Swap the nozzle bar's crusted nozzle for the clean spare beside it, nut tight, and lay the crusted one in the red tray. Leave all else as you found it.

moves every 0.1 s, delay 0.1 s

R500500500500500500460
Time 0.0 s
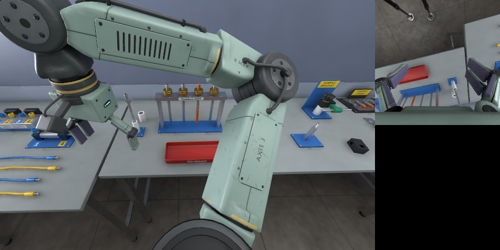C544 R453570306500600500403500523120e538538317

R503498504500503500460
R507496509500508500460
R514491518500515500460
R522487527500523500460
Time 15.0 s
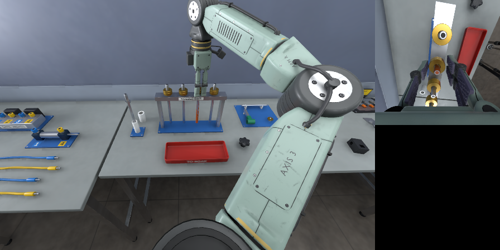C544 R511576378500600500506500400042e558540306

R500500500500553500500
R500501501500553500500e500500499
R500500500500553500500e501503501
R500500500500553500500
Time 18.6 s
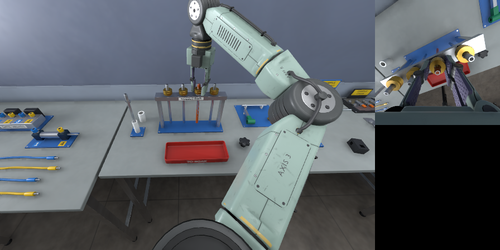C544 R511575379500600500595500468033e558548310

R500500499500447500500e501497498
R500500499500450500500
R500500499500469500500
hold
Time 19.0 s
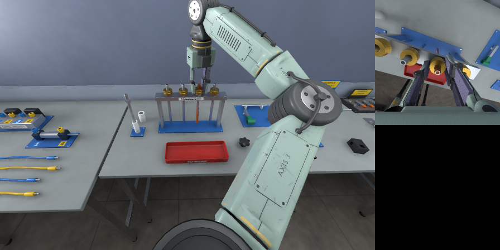C544 R511575379500600500592500540033e558549310

hold
R500500499500500500500
R500500499500500500510
R500500499500498500509
R500500499500500500500
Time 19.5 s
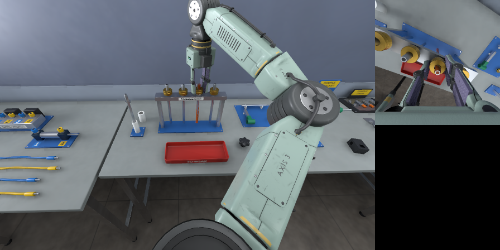C544 R511575379500600500590500544033e558549310

R501501500500520500500e500494497
R500501500500541500500
R500499500500551500500e499489495
R500499500500553500500
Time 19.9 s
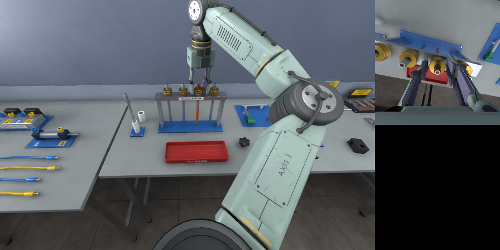C544 R511575378500600500599500517042e558548309

R501500500500554500500e499488495
R500500500500552500500
R500500500500553500500e498488494
R500500500500554500500
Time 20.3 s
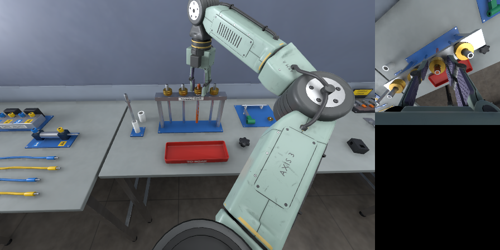C544 R511575379500600500582500443042e558543307

R500500500500553500500e498487494
R500500500500552500500
R500500500500554500500e500498499
R500500500500554500500
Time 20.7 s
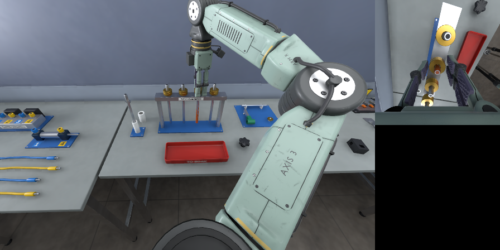C544 R511576379500600500516500401042e557538305

R500500500500553500500e501503500
R500499500500553500500
R500500500500553500500
R500500500500553500500e500500500
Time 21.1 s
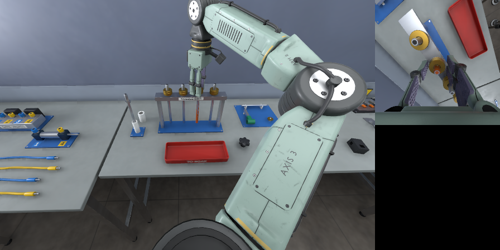C544 R511575379500600500441500420042e557538305

R500500500500553500500
R500500500500554500500e501503501
R500500500500554500500
R500501500500553500500
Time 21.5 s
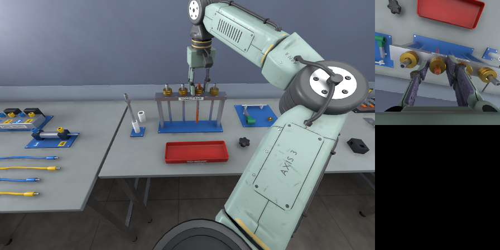C544 R511575379500600500401500486042e557538305

R500500500500552500500e500501501
R500499500500552500500
R500500500500553500500e501503501
R500500500500550500460
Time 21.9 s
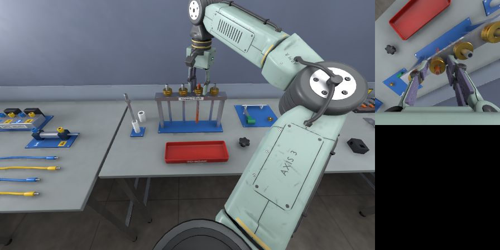C544 R511575379500600500420500560042e557538305

R500501500500534500460
R500500500500511500460
R500500500500482500464
R500499500500459500500
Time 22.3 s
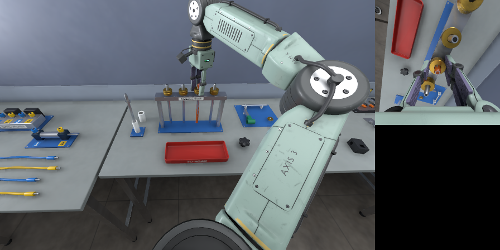C544 R511575379500600500457500591034e557538305

R500499500500448500500e502511506
R500499500500447500500
R500499500500447500500e501510505
R500499500500448500500
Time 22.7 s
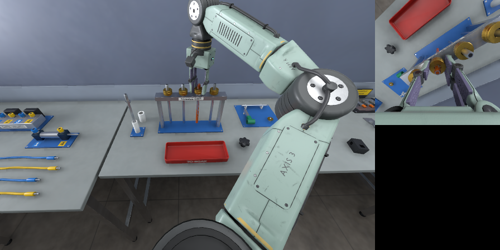C544 R511576379500600500410500543033e558543307

R500499500500446500500e500510505
R500499500500447500500
R500499500500447500500e500508504
R499498500500446500500e500497499
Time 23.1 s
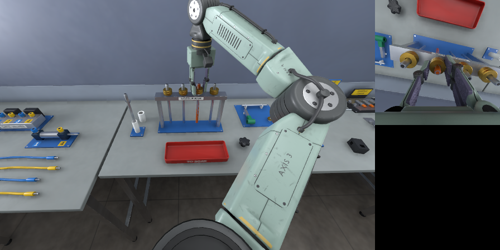C544 R511575379500600500406500467033e558547309

R499498500500446500500e500495497
R499498500500447500500
R500498500500446500500e500501500
R499498499500446500500e500495498
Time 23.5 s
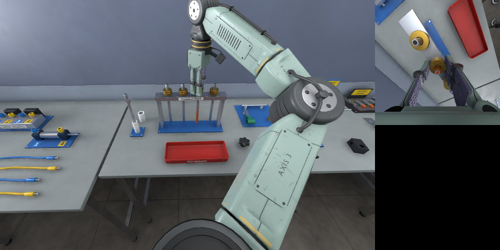C544 R511575379500600500457500410033e558548310

R499498499500447500500
R499498499500447500500e499503502
R499498499500446500500e499495498
R500498499500446500500e499496499
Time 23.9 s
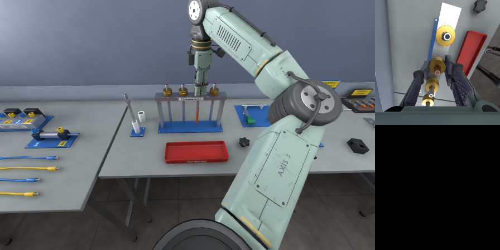C544 R511575379500600500534500406033e558548310

R500498499500446500500
R500497499500447500500e499498500
R500498500500447500500e499494498
R500499500500447500500
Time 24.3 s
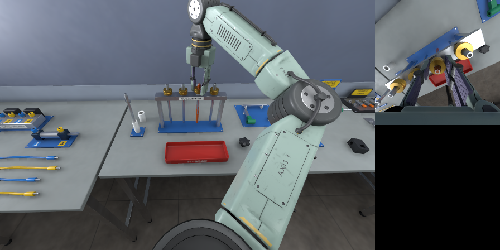C544 R511575379500600500591500459033e558548309

R500501500500448500500e500508505
R500501500500451500500
R499499499500469500500
R500499500500487500500
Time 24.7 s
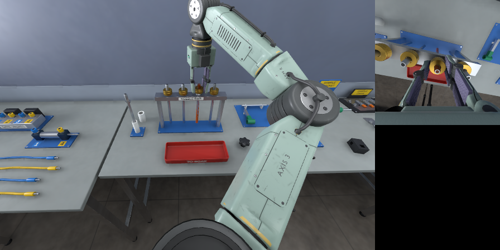C544 R511575379500600500594500533033e558550310

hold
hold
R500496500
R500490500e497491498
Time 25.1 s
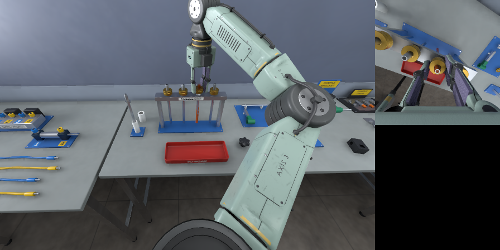C544 R511574379500600500590500544033e558551311

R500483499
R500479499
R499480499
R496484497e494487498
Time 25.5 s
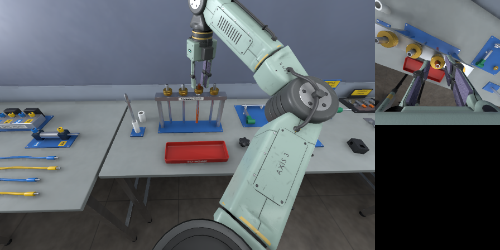C544 R511568378500600500590500544034e556547311

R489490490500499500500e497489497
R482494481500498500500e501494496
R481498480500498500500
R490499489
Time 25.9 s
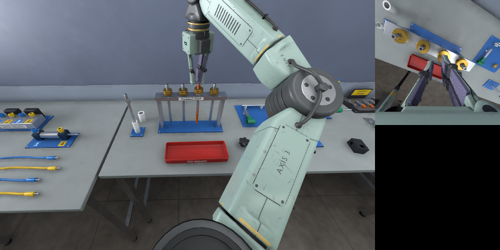C544 R506563374500600500589500545013e555543309

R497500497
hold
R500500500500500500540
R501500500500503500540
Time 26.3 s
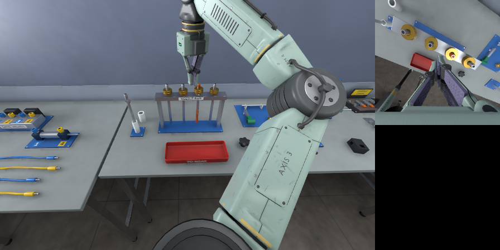C544 R504563371500600500589500546000e555543309

R502499502500507500540
R503499504500512500540
R504499505500517500536
R506499505500522500500e499494497
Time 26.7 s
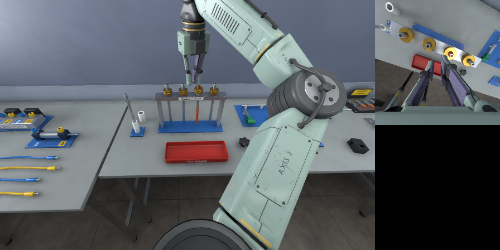C544 R504563372500600500593500537019e555542309

R506499506500524500500e498492497
R506498506500524500500e498493498
R506498506500523500500e498494498
R506498506500524500500e497495499
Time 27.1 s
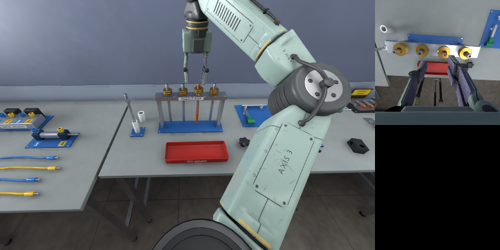C544 R507562374500600500600500504047e554540308

R506498507500524500500e497496499
R505499506500523500500e497495499
R505499506500522500500e498495498
R505499504500516500500
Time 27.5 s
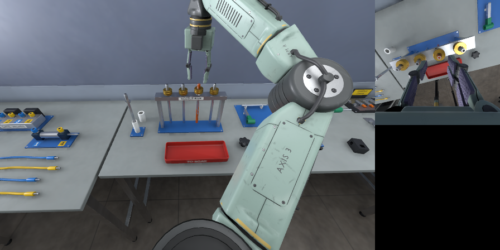C544 R509561377500600500595500469047e553537308

R503499503500511500500
R501500502500506500500
hold
R500500500
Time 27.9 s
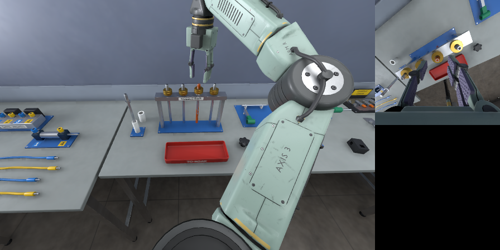C544 R511561379500600500588500452047e553537308

hold
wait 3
R500505500
R500511500
R500519501
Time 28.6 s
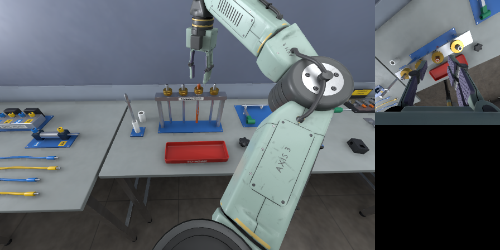C544 R511562379500600500588500452047e553537308

R501524501
R501524500e509509498
R500520500
R500513500
